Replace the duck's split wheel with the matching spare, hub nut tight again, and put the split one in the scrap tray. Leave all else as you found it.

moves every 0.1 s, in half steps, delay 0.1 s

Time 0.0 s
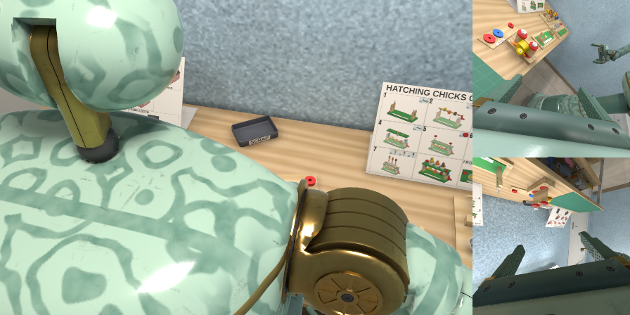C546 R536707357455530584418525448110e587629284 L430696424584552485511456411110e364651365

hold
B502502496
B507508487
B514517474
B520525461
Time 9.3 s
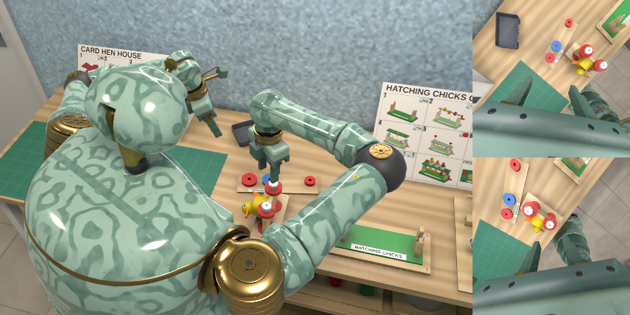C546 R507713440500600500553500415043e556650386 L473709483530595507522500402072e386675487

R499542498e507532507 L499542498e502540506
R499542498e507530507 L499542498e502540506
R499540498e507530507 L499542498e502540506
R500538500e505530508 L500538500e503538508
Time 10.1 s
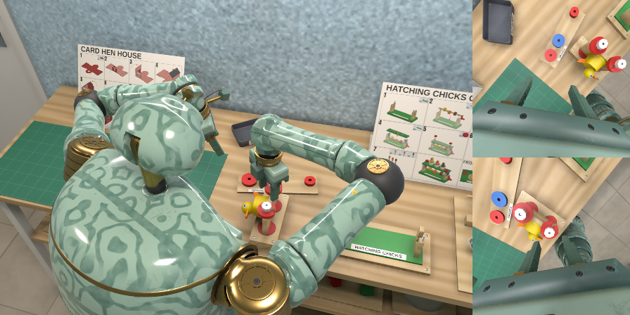C546 R507731440500600500553500415043e558663390 L473728483530595507522500402072e386692490

R499528498e505518508 L499526498e503532508
R500520500e503510508 L499522498e501526509
R500514500502500499500e501500504 L499514498e502516506
R499506498e498492501 L499506498
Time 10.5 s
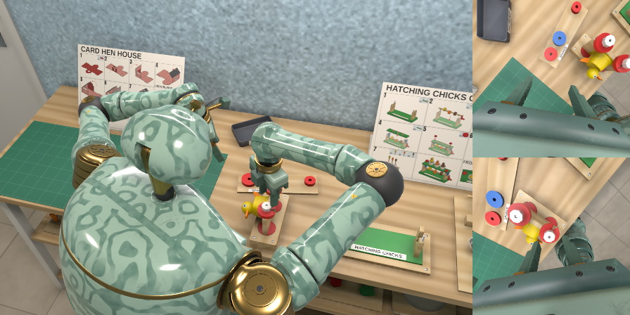C546 R507736440500600500553500415043e559665391 L473732483530595507522500402072e387698492

hold
hold
hold
hold
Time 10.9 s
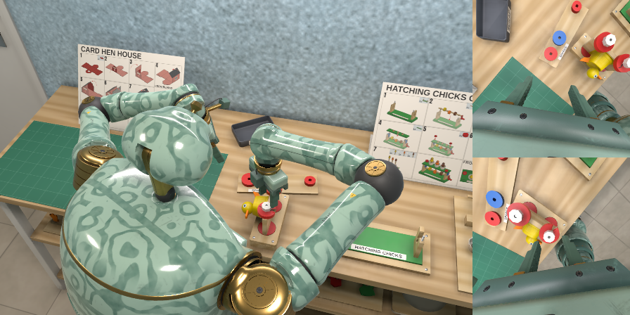C546 R507736439500600500553500415043e559664391 L472733483530595507522500402072e387698492

hold
hold
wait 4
R499500498500522500500
R499500498500544500500
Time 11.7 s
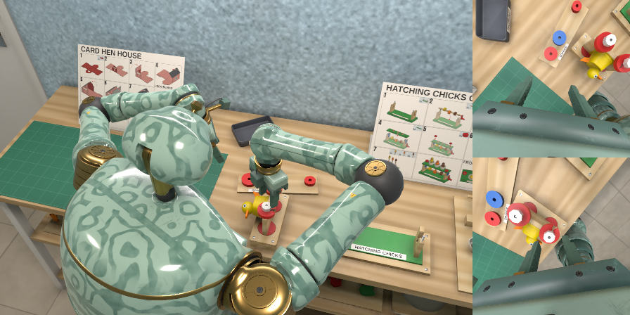C546 R507736439500600500547500412043e559663391 L472733483530595507522500402072e387698492

R497506499500540500500
R497512502500528500500
R495518503500526500500
R494524502500528500500
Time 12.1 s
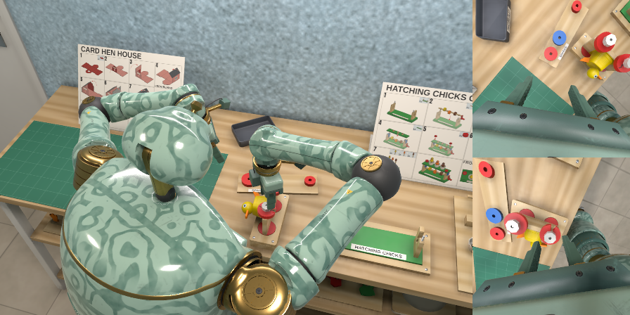C546 R506739440500600500523500403043e557662392 L472733483530595507522500402072e387698492

R494524502500522500500
R497524499500514500500
R500526500500508500500
R500528500
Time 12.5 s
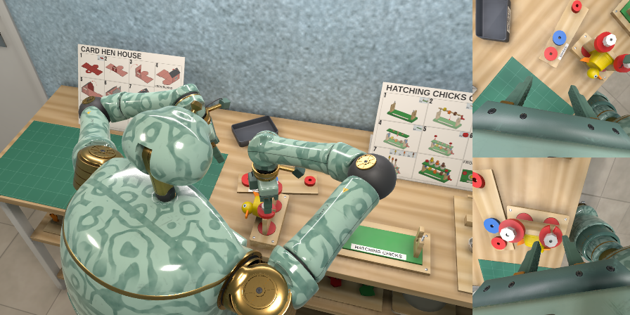C546 R505744440500600500511500401043e556664394 L472733483530595507522500402072e387698492

R499518498
hold
hold
hold
R500500500501500502460
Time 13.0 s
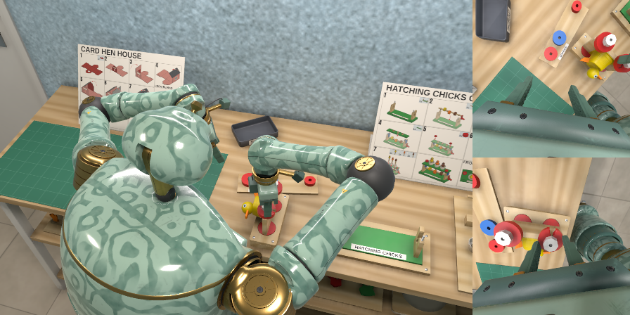C546 R505747440500600500511500401043e556665395 L472733483530595507522500402072e387698492

R500500500501500502460
R499498498500500500462
R499498498
R500498500500492500500
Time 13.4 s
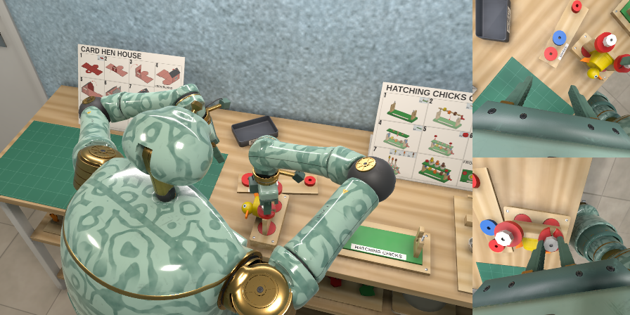C546 R505747440500600500511500401025e556666395 L472733483530595507522500402072e387698492

R500498500500458500500
R499498498500420500500
R499498498500398500500e512542497
R499498498500390500500
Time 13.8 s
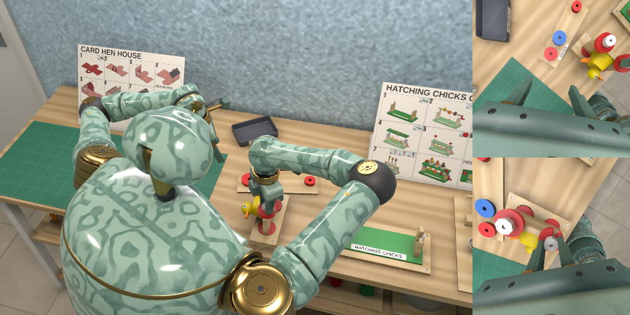C546 R505747440501600500557499418025e558671394 L472733483530595507522500402072e387698492

R500498500501388502500
R500500500500390500500
R499500498500390500500
R497498499500390500500
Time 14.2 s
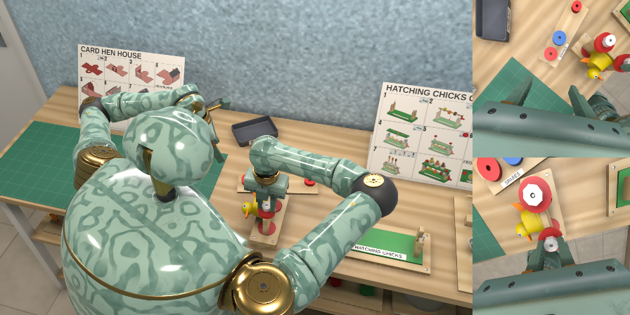C546 R505747440500600500599500488025e559679393 L472733483530595507522500402072e387698492

R500498500500388500500e504540495
R500498500500388500500
R499500498500390500500
R497500499500390500500
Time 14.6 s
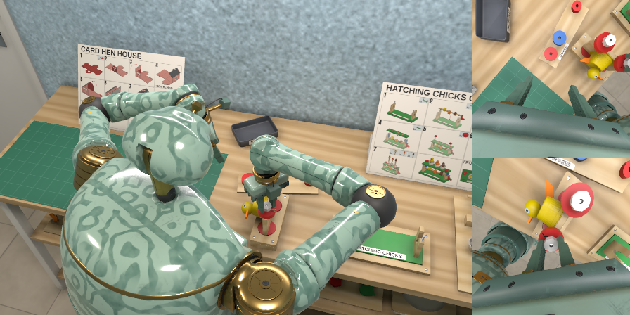C546 R505747440500600499576500565025e560686392 L472733483530595507522500402072e387698492

R499498498500388500500
R500498500500388500500e497540495
R499500498500390500500
R499500498500390500500
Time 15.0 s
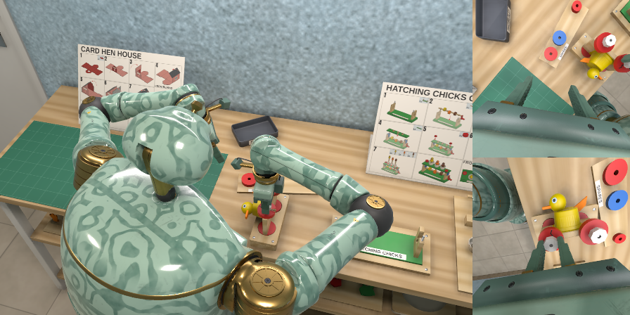C546 R505747440500600500503500600025e559694392 L473733483530595507522500402072e387698492

R499498498500388500500
R499500498500388500500e492540495
R499500498500390500500
R499500498500390500500
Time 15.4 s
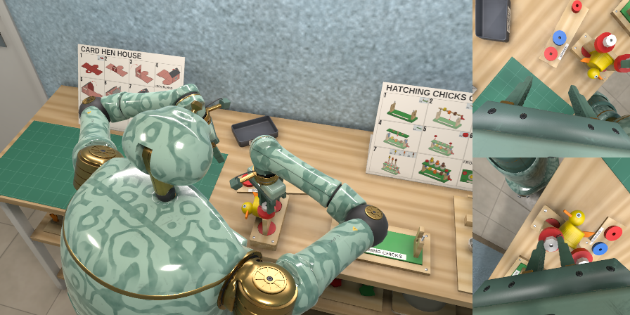C546 R505746440500600500428500569025e558702391 L472733483530595507522500402072e387698492

R499500498500388500500e488538496
R499500498500390500500
R500500500500390500500e483538496
R500500500500388500500
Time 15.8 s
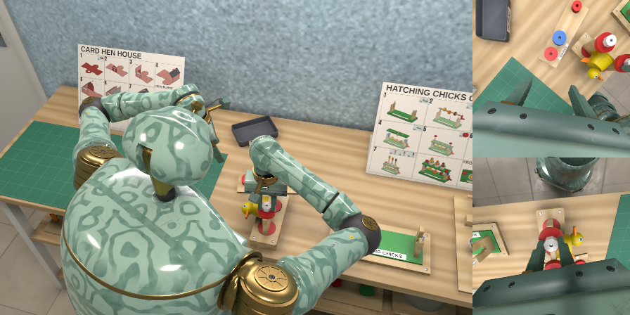C546 R505746440500600500400500493025e555710390 L472733483530595507522500402072e387698492

R499500498500390500500e493514500
R499500498500390500500e500500500
R499500498500394500500e500498500
R499500498500406500500
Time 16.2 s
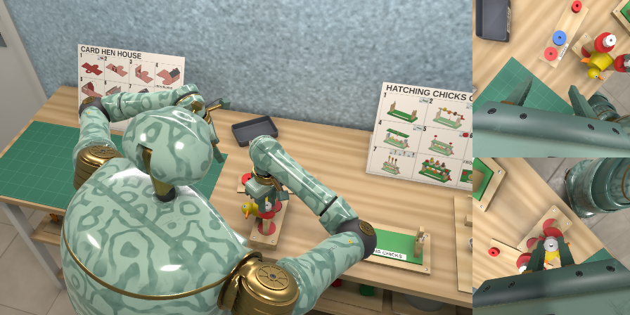C546 R505746440500600500430500428025e554711390 L472733483530595507522500402072e387698492

R499500498500440500500
hold
hold
hold
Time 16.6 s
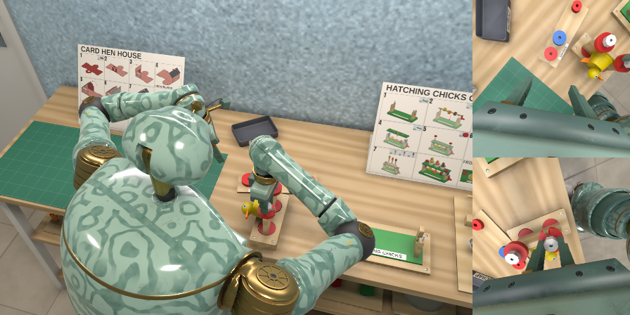C546 R505746440500600500460500408025e553713390 L472733483530595507522500402072e387698492

R500500500500500500513
hold
hold
hold
R499498498500516500500
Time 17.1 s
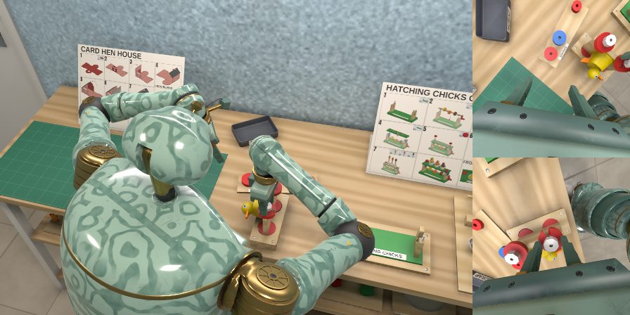C546 R505747440500600500460500408038e553713390 L472733483530595507522500402072e387698492

R499498498500542500500
R500498500500570500500
R500500500500592500500
R499498498500606500500e514468503
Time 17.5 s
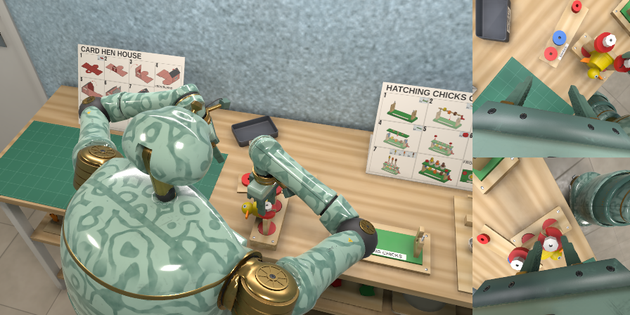C546 R505746440500600500435500424038e555709390 L472733483530595507522500402072e387698492

R499498498500610500500
R499498498500610500500
R500498500500610500500
R500498500503610501500e510468501
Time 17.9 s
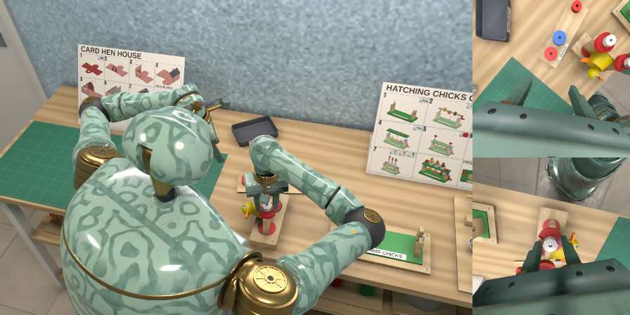C546 R505746440500600499400500505038e558699391 L472733483530595507522500402072e387698492

R500498500503612501500
R499498498500610500500
R499500498498610501500e503466505
R499500498500610500500
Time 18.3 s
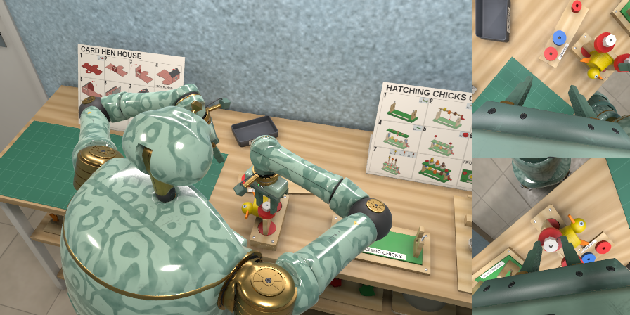C546 R505746440500600500437500578038e560692392 L472733483530595507522500402072e387698492

R500498500500610500500
R499498498500610500500e501468502
R499498498500610500500
R499498498500610500500
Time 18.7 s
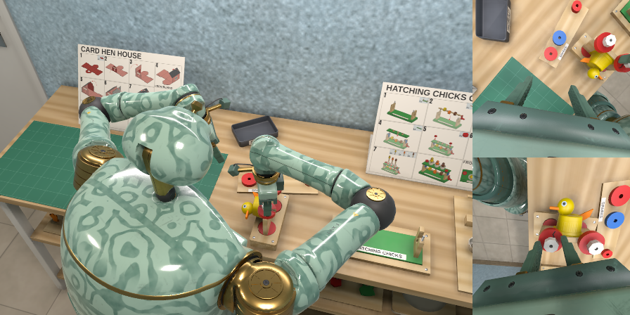C546 R505746440500600500505500600038e560686392 L472733483530595507522500402072e387698492

R500500500501610502500
R500500500501610502500
R500498500500610500500
R499498498500612500500e495466503
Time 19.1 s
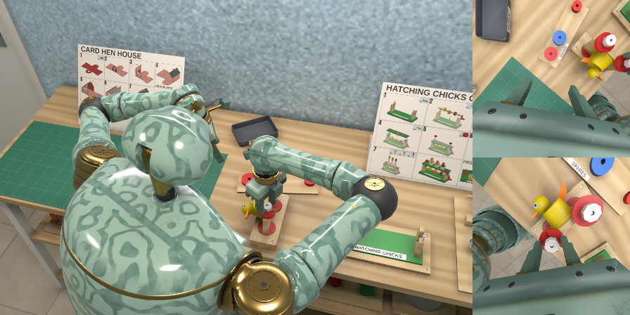C546 R505747440500600500583500556038e559676393 L473733483530595507522500402072e387698492

R499498498500612500500
R499498498500610500500
R499498498500610500500
R499500498501610502500
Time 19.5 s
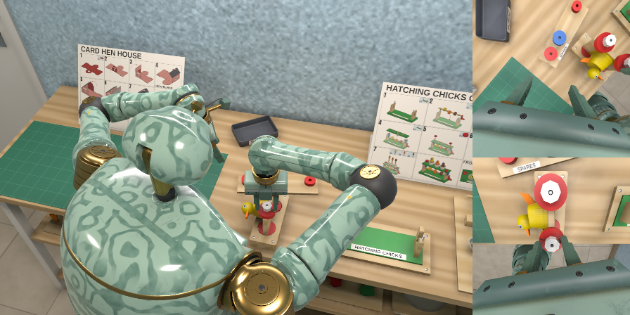C546 R505746440501600500597499475038e557668394 L473733483530595507522500402072e387698492

R500500500501610502500
R500498500500600500500
R499498498500582500500e491476501
R499498498500554500500
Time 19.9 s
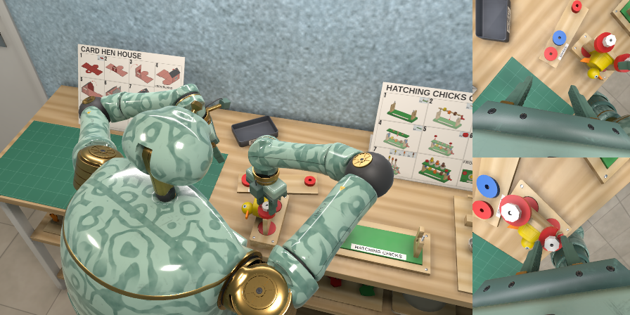C546 R505746440500600500552500414038e554661395 L472733483530595507522500402072e387698492

R500498500500524500500
R500498500500506500500
hold
hold
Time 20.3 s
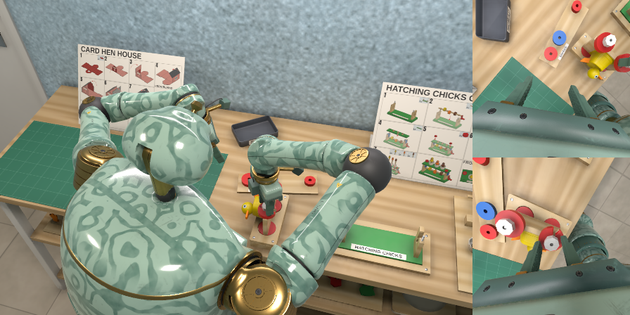C546 R505746440500600500536500407038e553660395 L472733483530595507522500402072e387698492

hold
R502500499
R502500499500500500462
R502500499
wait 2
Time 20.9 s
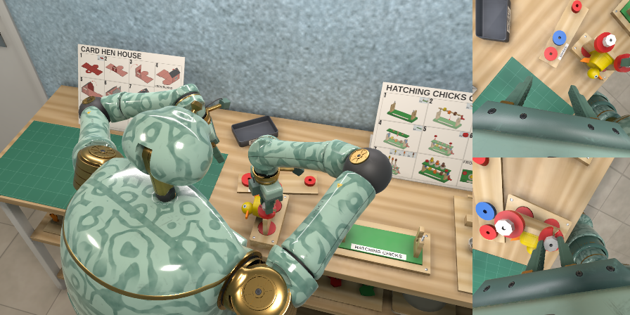C546 R506746440500600500536500407025e554660395 L472733483530595507522500402072e387698492

R502500499500496500500
R502500499500472500500
R500500500500444500500
R500500500500418500500
R500500500500400500500
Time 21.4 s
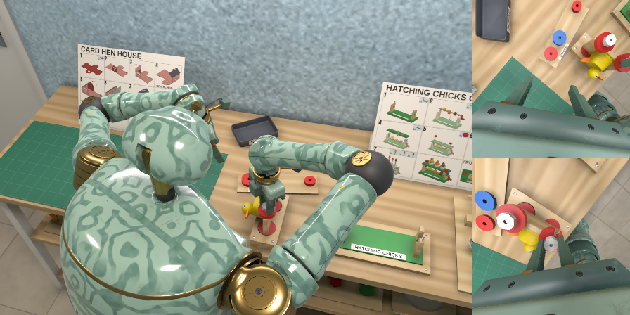C546 R506746440500600500555500416025e555662395 L472733483530595507522500402072e387698492

R500500500500390500500
R500500500500388500500
R500500500500390500500
R500500500500390500500
